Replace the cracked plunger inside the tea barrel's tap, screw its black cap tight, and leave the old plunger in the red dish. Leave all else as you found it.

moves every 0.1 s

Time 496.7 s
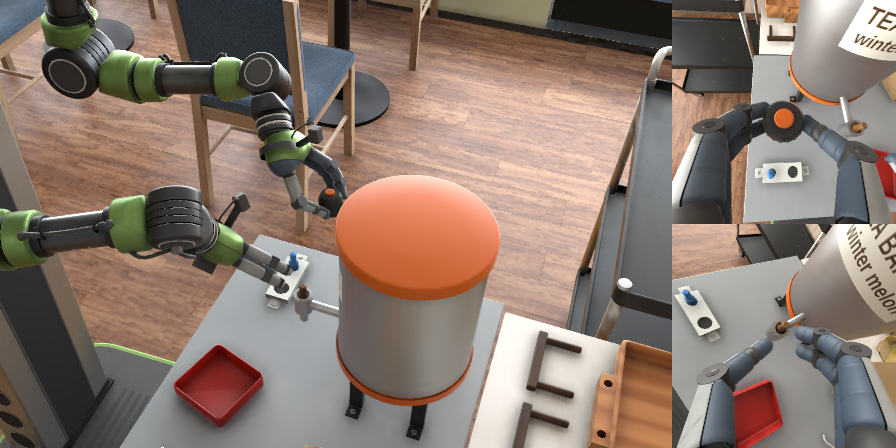C544 R478718444570571511557454432024t500479645i512520646m488520646e362675424 L500711480562571467452501412031t500525644i512477646m488475646e388674530

L505500528497511498500
R499500501 L503499515499506499500
hold
hold
hold
hold
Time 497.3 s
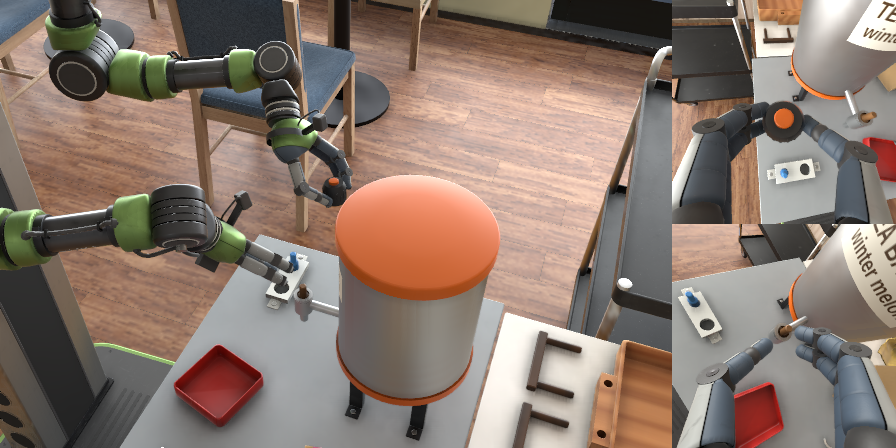C544 R478718445570571512558455432024t500479645i512520646m488520646e363675424 L501711486560570461446500416031t500525644i512477646m488475646e391674529

hold
hold
hold
R498499500
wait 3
R501501500
R503503500
R507507501
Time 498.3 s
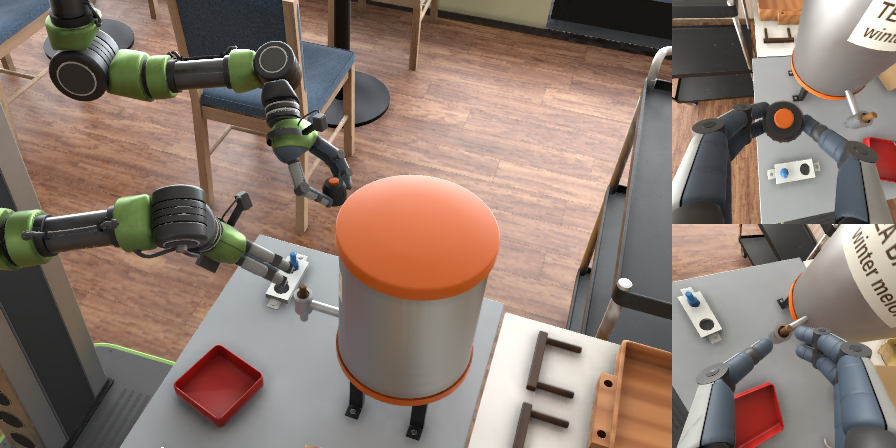C544 R478718445570571512558455432024t500479645i512520646m488520646e363675424 L501711486560570461446500416031t500525644i512477646m488475646e391674529

R510510502
R514513502
R515515502
R515515502
R513514503t500504500i500497500m500497500
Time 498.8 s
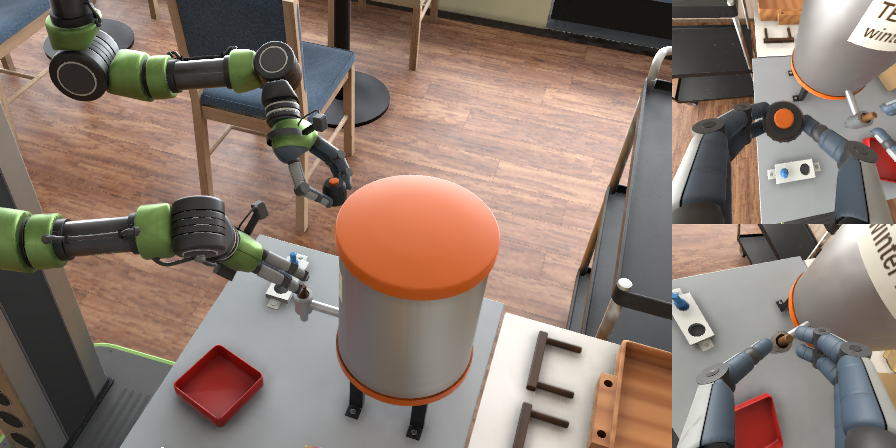C544 R484724446570571512558455432024t500479645i512520646m488520646e369674424 L501711486560570461446500416031t500525644i512477646m488475646e391674529

R510510502i500496500m500496500
R506507501t500504500i500496500m500496500
Rt500504500i500496500m500496500
Rt500504500i500496500m500496500
Rt500504500i500496500m500496500
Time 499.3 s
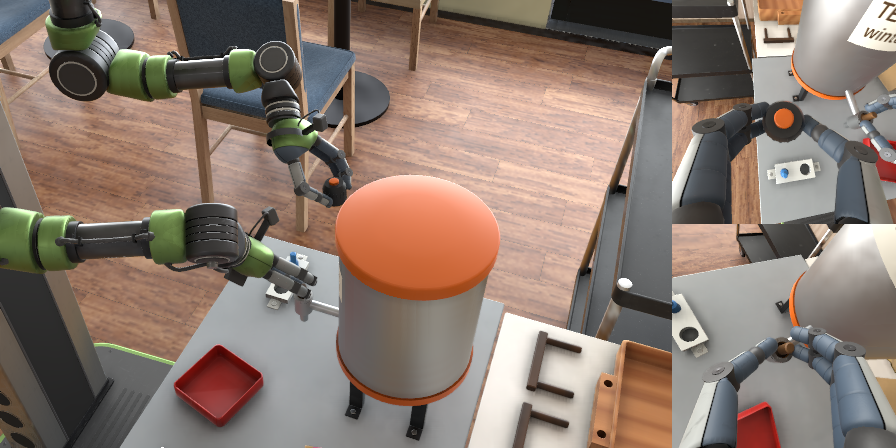C544 R488728446570571512558455432013t500485645i512515646m488515646e372674424 L501711486560570461446500416031t500525644i512477646m488475646e391674529

Rt500499500i500496500m500501500
Rt500499500i500496500m500501500
Ri500496500
Ri500496500 Lt500470487m500529488
Ri500496500
Ri500496500
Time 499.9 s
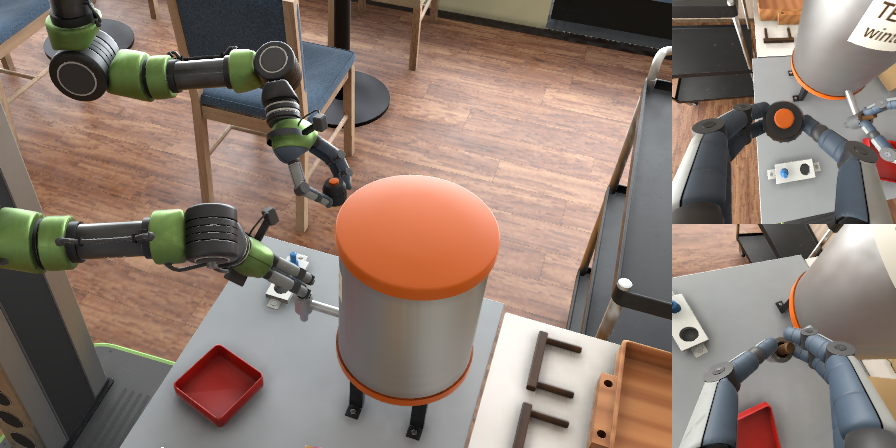C544 R487727446570571512558455432010t500484646i512508646m488516647e372674424 L501711486560570461446500416031t500525644i512477646m488475646e391674529

Rt500502499i500499499m500498499
Rt500512496i500493497m500491497
Rt500522489i500485492m500482493
R500499500t500531481i500479488m500475488
hold
Rt500528483i500490494
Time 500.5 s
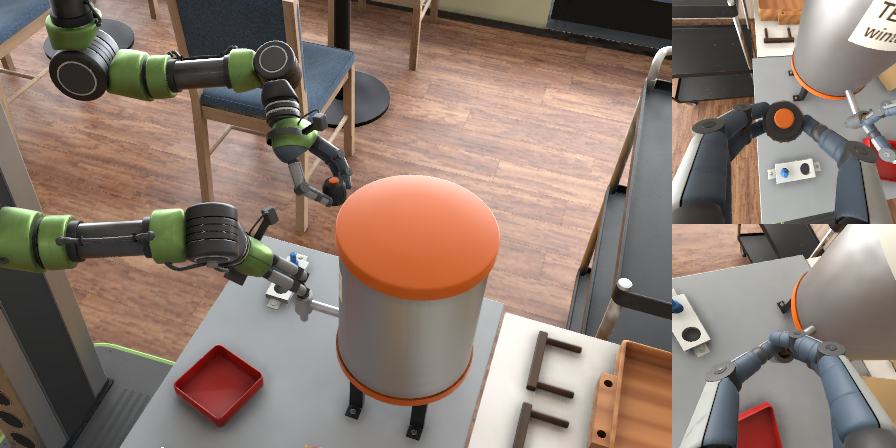C544 R487728447569571512558455432000t500488644i512494640m488513646e373674424 L501711486560570461446500416031t500525644i512477646m488475646e391674529

R500497498i500492495
R500495498
R500492498t500527483
R499488499t500523486i500490495m500477489
R499482500
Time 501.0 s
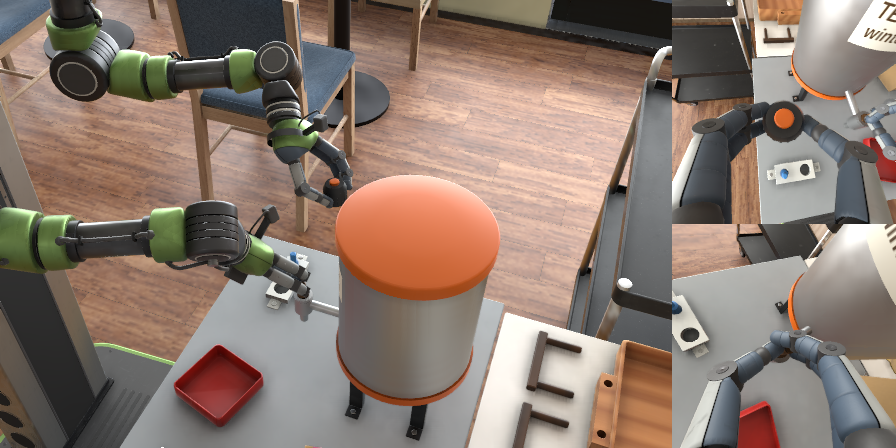C544 R488726446570571512558455432000t500493642i512495640m488512646e372674424 L501711485560570461446500416031t500525644i512477646m488475646e391674529

R499476500i500490494
R498474500m500476488
R498477500
R498486500
R499494500
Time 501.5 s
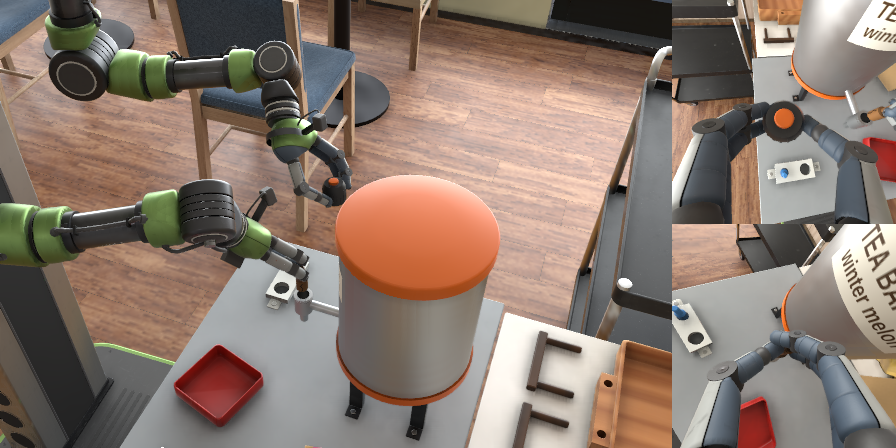C544 R487717446570571512557455432000t500493642i512494640m488512646e372674424 L501711486560570461446500416031t500525644i512477646m488475646e391674529

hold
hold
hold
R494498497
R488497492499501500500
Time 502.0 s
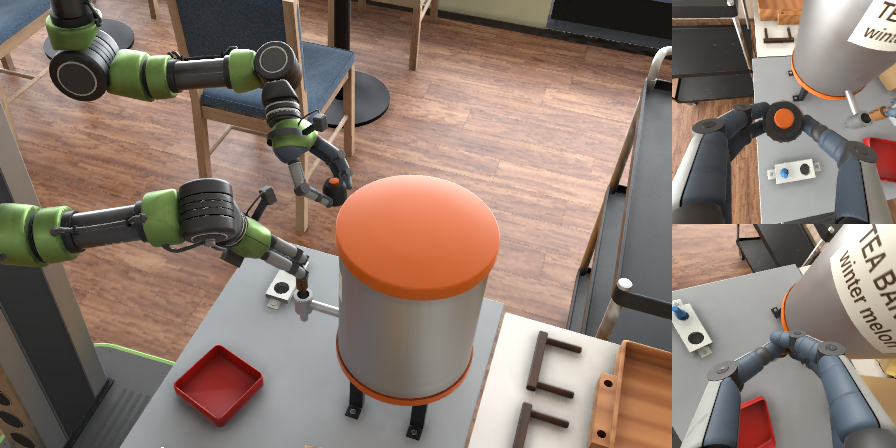C544 R487716446570571512558455432000t500493642i512494640m488512646e372674424 L501711486560570461446500416031t500525644i512477646m488475646e391674529

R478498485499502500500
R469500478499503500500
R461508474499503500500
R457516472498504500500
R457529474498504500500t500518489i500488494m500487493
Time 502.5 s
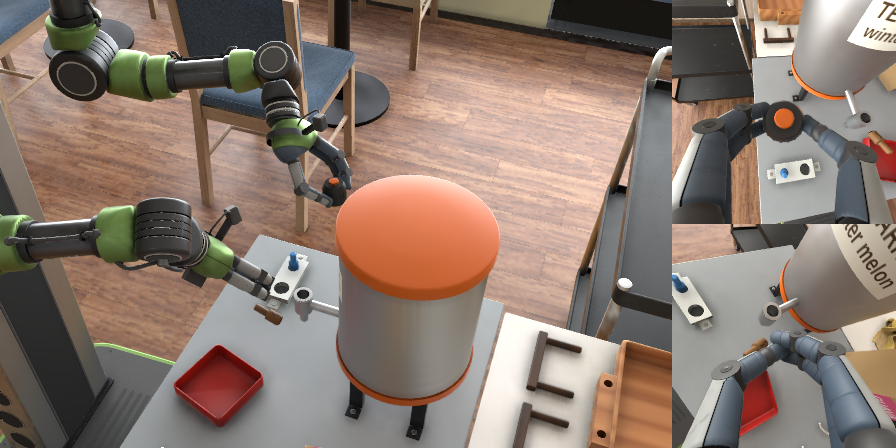C544 R472720436570571507554453430000t500498639i512495640m488502642e358675424 L501711486560570461446500416031t500525644i512477646m488475646e391674529

R459538476499505501500
R462545480499505501500t500493506i500509506m500504505
R464548482499505501500t500494506i500509506
R468546485499504500500t500496504m500502503
R476534489500503500500t500501500i500504502m500498499
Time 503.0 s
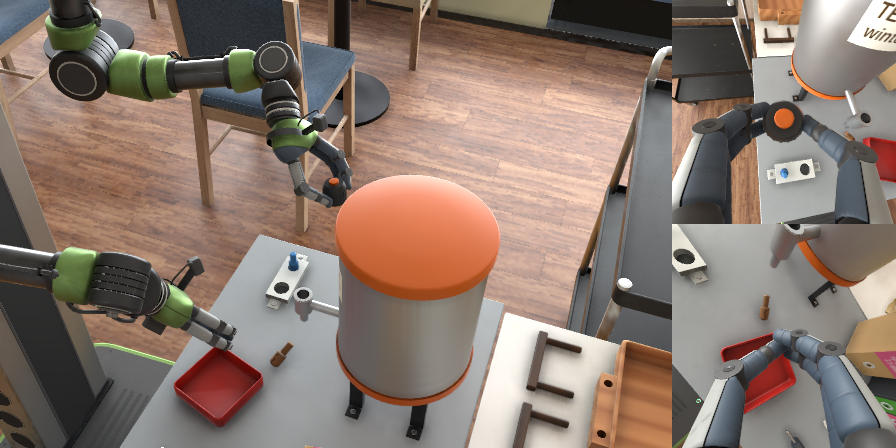C544 R457739427570572502550453427000t500496644i512497643m488505646e344673427 L501711486560570461446500416031t500525644i512477646m488475646e391674529

R486518495500502500500i500504502m500497499
Rt500499500i500505502m500498499
Rt500498501
Ri500506503
Rt500497500
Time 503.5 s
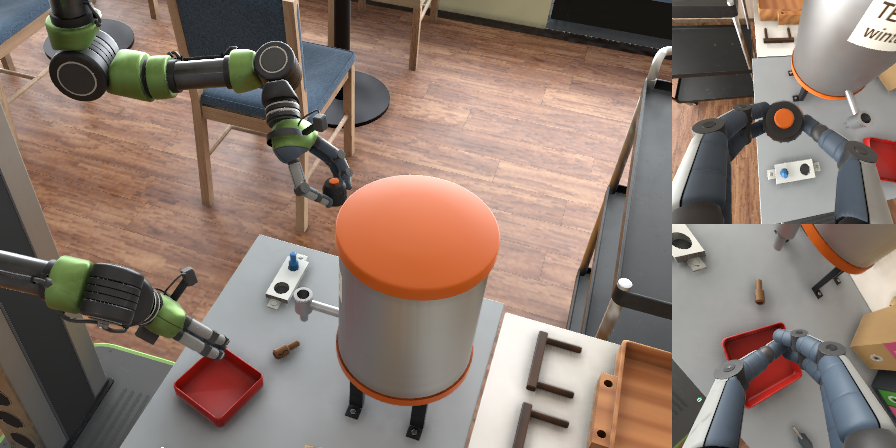C544 R455742426570572501549453427000t500496644i512497643m488505646e342673427 L501711486560570461446500416031t500525644i512477646m488475646e391674529

Ri500507503
Rt500497500
Rt500497501m500499500
R502502502501498500500t500494501i500510503m500501500
R507505506503496501500t500487502i500519504m500508501
R517512512507491502500t500480502i500526505m500515501
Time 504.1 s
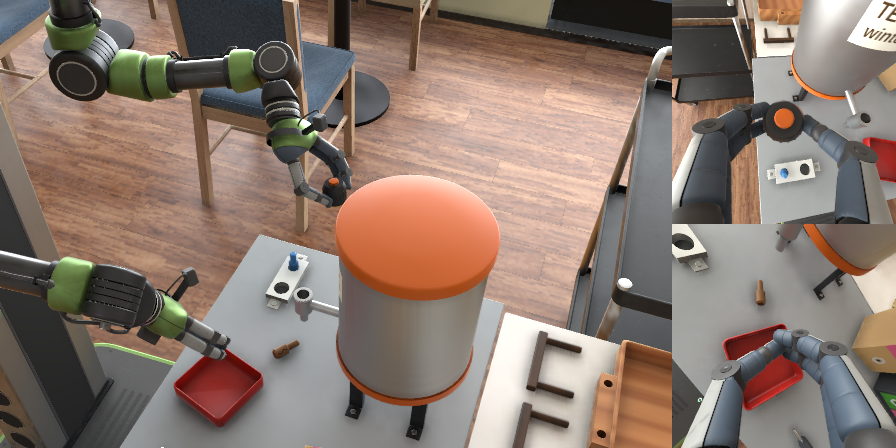C544 R456743427569572503551454427000t500491644i512502644m488506646e344673427 L501711486560570461446500416031t500525644i512477646m488475646e391674529

R527519518511486504500t500482502i500524504m500516501
R534525522513482505500t500490500i500513501
R535528522514481506500t500497500
R529525518513483506500i500501499
R519518512510488505500t500501500
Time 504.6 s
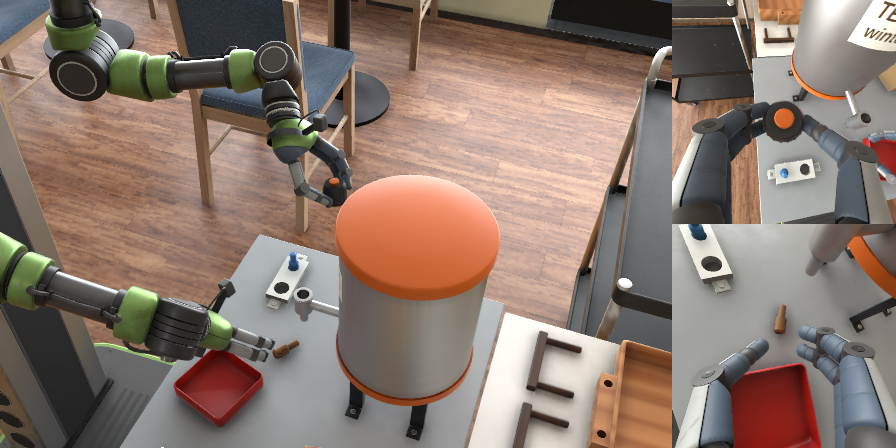C544 R469754436560573532570471435031t500474645i512524647m488521647e370674422 L501711485560570461446500416031t500525644i512477646m488475646e391674529

R509510507506493503500i500499500
Rt500501500i500499500
Rt500501500
Rt500501500i500499500
Rt500501500
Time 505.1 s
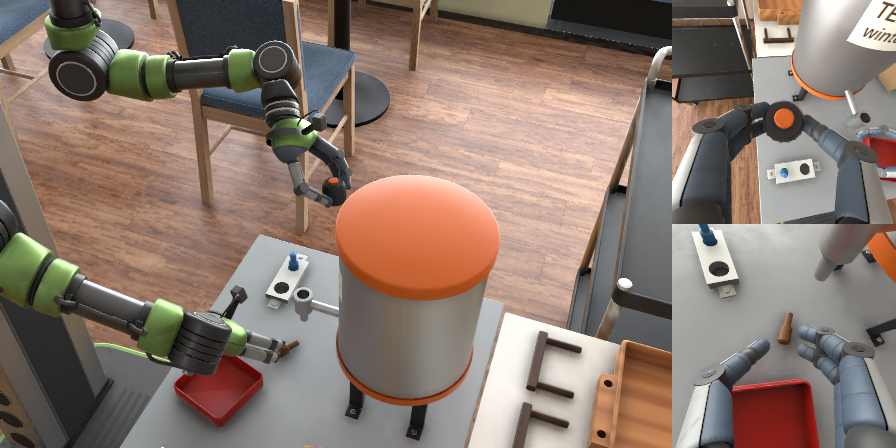C544 R471757438556573540575477438029t500476645i512523647m488522647e378673420 L501711486560570461446500416031t500525644i512477646m488475646e391674529

Ri500498500
R500501500i500499500
R501503502 Lt500471488m500530487
R504506504500501500500
R506510506
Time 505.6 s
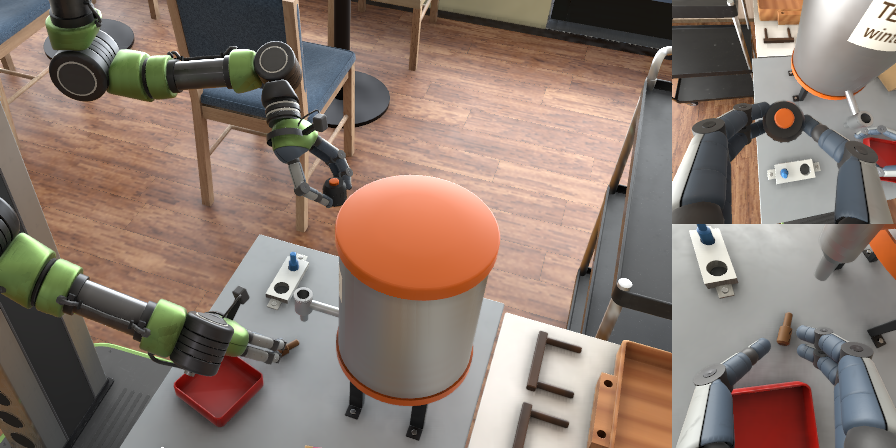C544 R472758439556573540575477438028t500476645i512522647m488522647e379673420 L501711486560570461446500416031t500525644i512477646m488475646e391674529

R509513507500502500500
R510514508
R510513508
R508511506i500499500m500498500
R505508504t500504501i500495500m500494500
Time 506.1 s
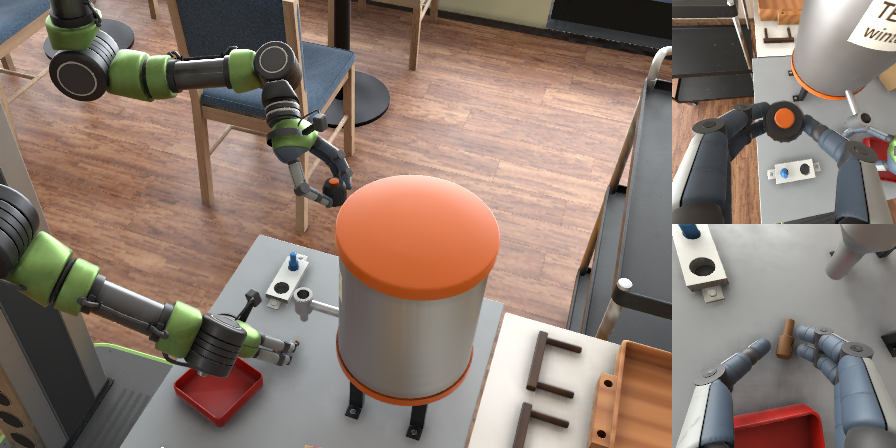C544 R477764442556573539574477437028t500476645i512522647m488522647e387671420 L501711486560570461446500416031t500525644i512477646m488475646e391674529

R503504503
R501502502t500505500i500495500m500494500
Rt500505500i500495500m500494500
Rt500505500i500495500m500494500
Rt500500501i500495500m500499499
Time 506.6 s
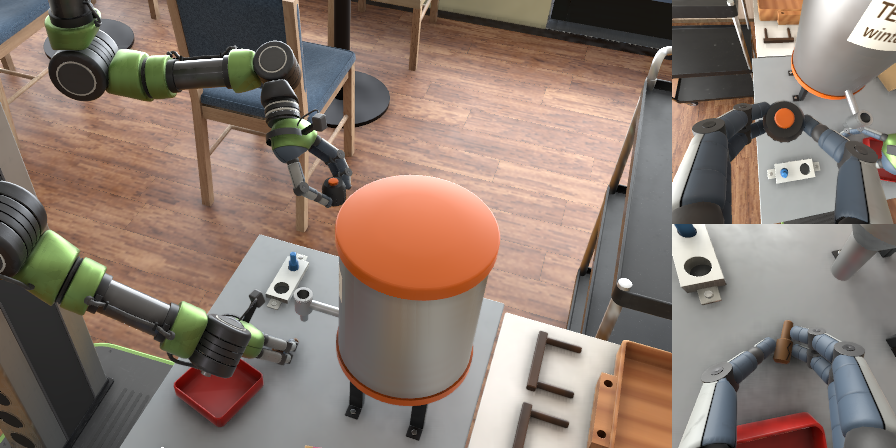C544 R478765443556573539574477437014t500483646i512515647m488514648e390670420 L501711486560570461446500416031t500525644i512477646m488475646e391674529

Rt500499500i500495500m500499499
Ri500495500
Ri500494500
R499500500i500494500
R499498500t500504498i500496498m500495498
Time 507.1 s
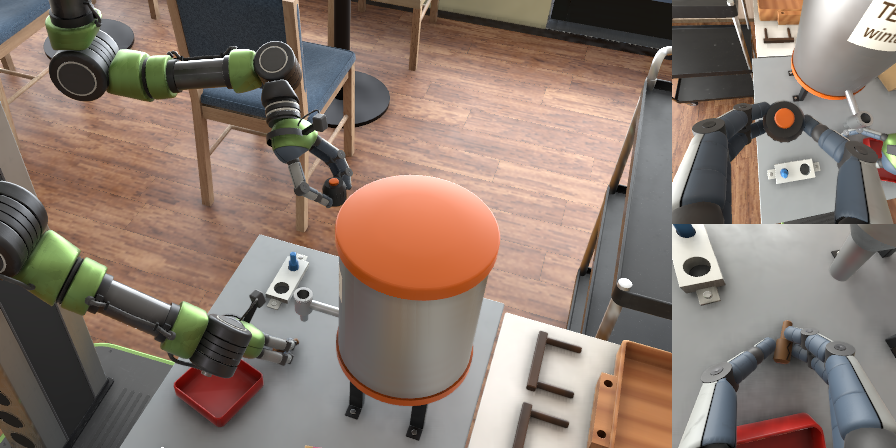C544 R478765443556573539574477437012t500482645i512509648m488515647e390670420 L501711486560570461446500416031t500525644i512477646m488475646e391674529

R498496500t500514495i500491495m500489496
R496490498t500522490i500486492m500483493
R494484496t500515494i500492496m500486495
R489478492i500498499m500483493
R482474488t500506498i500500501m500484494
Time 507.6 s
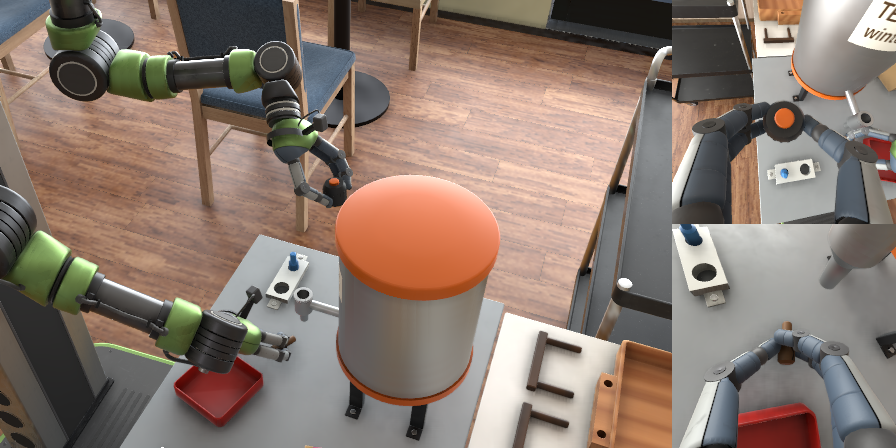C544 R476760441556573539574477437002t500488643i512499642m488516648e384672420 L501711486560570461446500416031t500525644i512477646m488475646e391674529

R474475482t500504499i500502501m500486494
R467480477t500507498i500499500m500483494
R461489473t500510496i500498499m500482493
R458497470t500513494i500496498m500481492
R460504472t500515493i500495498m500480492
